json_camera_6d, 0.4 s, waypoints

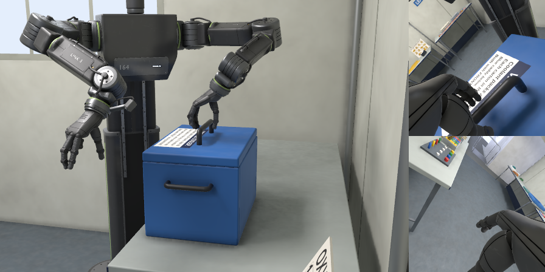R -285 58 1087, -2 98 22, -59 16 -79, 81, tips 13 -10 103, 20 89 104, 6 89 105, -8 33 56, -18 32 50. L 3 -33 1393, 3 98 20, 95 3 -32, 42, tips 12 -12 105, 18 -67 106, 3 -67 105, -11 -67 102, -23 -69 92. Base. Camera 580, 0 -97 -23
{"right": {"position": [-0.285, 0.058, 1.087], "rotation": [0.810, 0.144, -0.568, -0.586, 0.165, -0.793], "gripper": 0.081, "thumb": [0.013, -0.010, 0.103], "index": [0.020, 0.089, 0.104], "middle": [0.006, 0.089, 0.105], "ring": [-0.008, 0.033, 0.056], "little": [-0.018, 0.032, 0.050]}, "left": {"position": [0.003, -0.033, 1.393], "rotation": [0.325, -0.203, 0.924, 0.945, 0.035, -0.325], "gripper": 0.042, "thumb": [0.012, -0.012, 0.105], "index": [0.018, -0.067, 0.106], "middle": [0.003, -0.067, 0.105], "ring": [-0.011, -0.067, 0.102], "little": [-0.023, -0.069, 0.092]}, "base": [0.000, 0.000, 0.000]}

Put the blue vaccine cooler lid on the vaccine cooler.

{"right": {"position": [-0.285, 0.058, 1.087], "rotation": [0.810, 0.143, -0.568, -0.586, 0.163, -0.794], "gripper": 0.081, "thumb": [0.013, -0.010, 0.103], "index": [0.019, 0.089, 0.104], "middle": [0.005, 0.089, 0.105], "ring": [-0.009, 0.033, 0.056], "little": [-0.018, 0.032, 0.050]}, "left": {"position": [-0.003, -0.124, 1.387], "rotation": [0.324, -0.204, 0.924, 0.945, 0.035, -0.324], "gripper": 0.081, "thumb": [0.012, 0.010, 0.104], "index": [0.018, -0.086, 0.105], "middle": [0.003, -0.089, 0.105], "ring": [-0.011, -0.088, 0.102], "little": [-0.023, -0.085, 0.087]}, "base": [0.000, 0.000, 0.000]}
